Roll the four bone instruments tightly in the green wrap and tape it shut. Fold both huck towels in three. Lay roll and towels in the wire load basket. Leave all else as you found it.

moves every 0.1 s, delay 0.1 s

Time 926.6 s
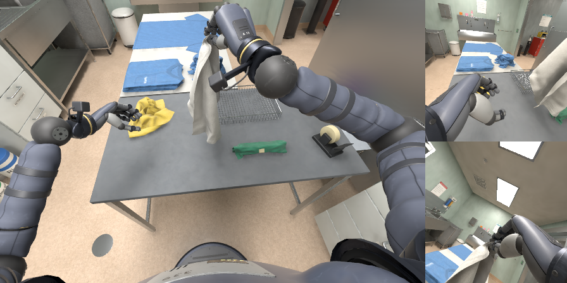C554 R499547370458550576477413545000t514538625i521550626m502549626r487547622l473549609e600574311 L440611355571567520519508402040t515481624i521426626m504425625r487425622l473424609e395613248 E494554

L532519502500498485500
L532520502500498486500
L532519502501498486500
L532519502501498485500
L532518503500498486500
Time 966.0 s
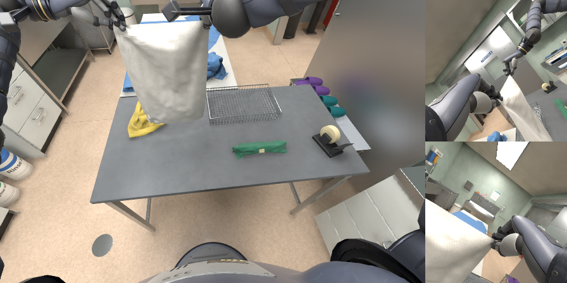C554 R495548389484579560491439578000t513542624i522551626m502548625r487547621l472549609e566489303 L439548382567571521432570480000t512455624i522451625m503448626r487453622l473451610e393559298 E494554

hold
L501499500
hold
R501500500
hold
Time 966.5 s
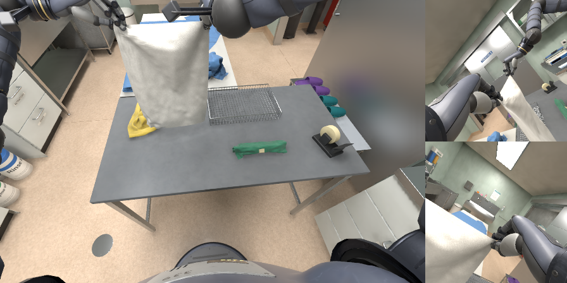C554 R495548389484579560491439578000t513542624i522551626m502548625r487547621l472549609e566489303 L440548382567571521432570480000t512455624i522451625m503448626r487453622l473451610e393559298 E494554

hold
hold
hold
hold
hold
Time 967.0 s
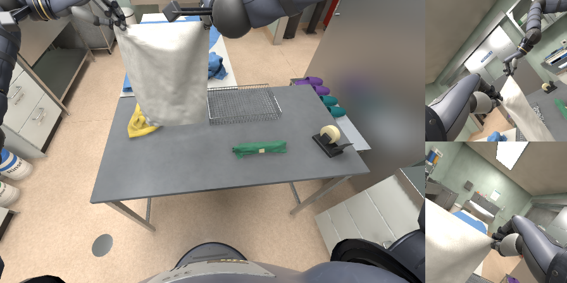C554 R495548389484579560491439578000t513542624i522551626m502548625r487547621l472549609e566489303 L440548382567571521432570480000t512455624i522451625m503448626r487453622l473451610e393559298 E494554

hold
hold
hold
hold
hold
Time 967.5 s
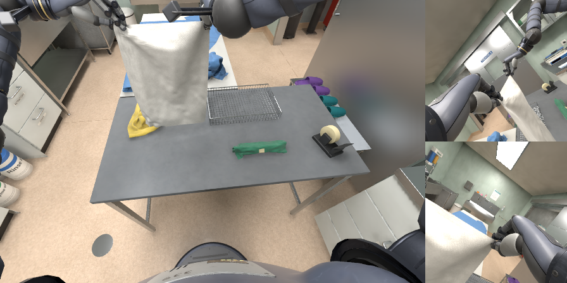C554 R495548389484579560491439578000t513542624i522551626m502548625r487547621l472549609e566489303 L440548382567571521432570480000t512455624i522451625m503448626r487453622l473451610e393559298 E494554

hold
hold
hold
hold
hold
hold
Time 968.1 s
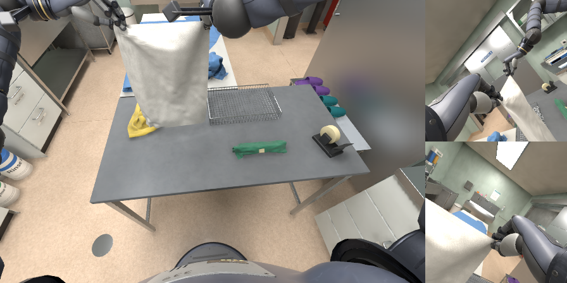C554 R495548389484579560491439578000t513542624i522551626m502548625r487547621l472549609e566489303 L440548382567571521432570480000t512455624i522451625m503448626r487453622l473451610e393559298 E494554

R500502499 L500502500
R500508499e500509500 L500508500e500509500
R500516500e500517499 L500516500e500518500
R500523501e500523501 L500523500e500524500
R500525501e501524502 L500525500e500524499
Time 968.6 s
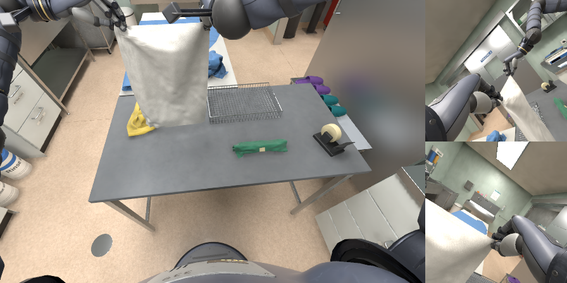C554 R495549389484579560491439578000t513542624i522551626m502548625r487547621l472549609e566490304 L440548382567571521432570480000t512455624i522451625m503448626r487453622l473451610e393561298 E494554

R500526500e501524502 L500526500e500524499
R501523499e500522501 L500523500e500522500
R501519499e500520500 L500520499e500520500
R500518500e500519499 L501518499e500519500
R500517500e500519498 L500517500e500519500
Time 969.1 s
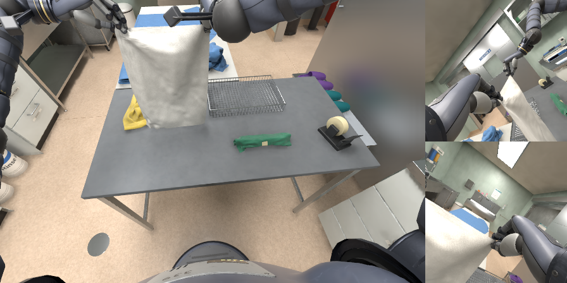C554 R495550389484579560491439578000t513542624i522551626m502548625r487547621l472549609e566491304 L440549382567571521432570480000t512455624i522451625m503448626r487453622l473451610e393562298 E494554

R500513500e500516496 L500513500e500516501
R500506500 L500506500
hold
hold
hold
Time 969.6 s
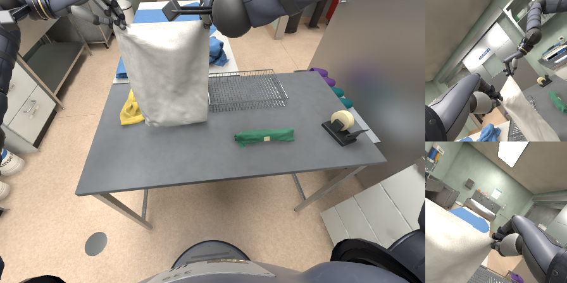C554 R495548389484579560491439578000t513542624i522551626m502548625r487547621l472549609e566489303 L440547382567571521432570480000t512455624i522451625m503448626r487453622l473451610e393559298 E494554

hold
hold
hold
hold
hold
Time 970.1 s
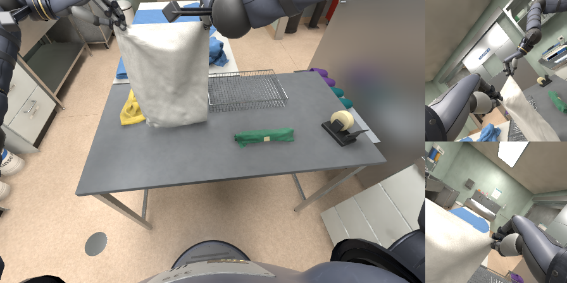C554 R495548389484579560491439578000t513542624i522551626m502548625r487547621l472549609e566489303 L440548382567571521432570480000t512455624i522451625m503448626r487453622l473451610e393559298 E494554

hold
hold
hold
hold
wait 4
R501503495499500500500 L501503495
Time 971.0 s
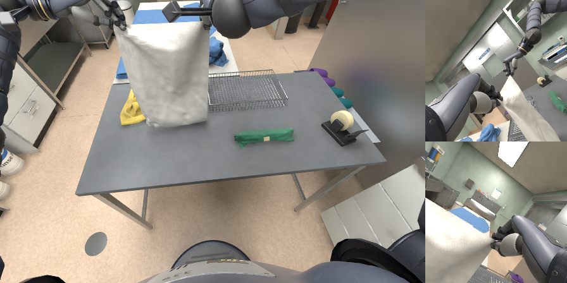C554 R495548389484579560491439578000t513542624i522551626m502548625r487547621l472549609e566489303 L440548382567571521432570480000t512455624i522451625m503448626r487453622l473451610e393559298 E494554

R501506490498500500500e508503501 L502507490499501500500
R502508485497500500500e512507504 L502511485
R502512482496500500500e514509505 L502513482500502499500
R502513481496501499500e514511506 L502514481500502499500
R502514481497500499500e513513508 L502515482499502499500
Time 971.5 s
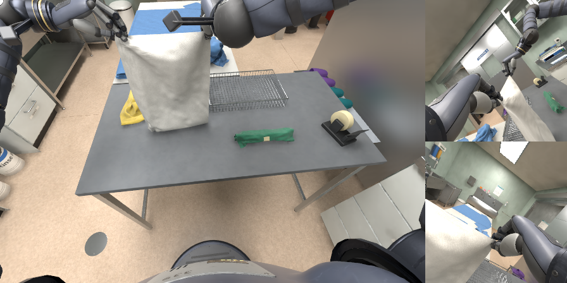C554 R496553381485582555491443582000t513542624i522551626m502548625r487547621l472549609e572492305 L441553375568571519432571481000t512455624i522451625m503448626r487453622l473451610e388566292 E494554

R502515482497500500500e513513508 L502516482
R502515483497500500500e512515509 L502516482500502500500
R502516483497500499500e511515509 L502516483
R502516483497500499500 L502516483500502500500
R502517483497500500500 L502517483500502500500
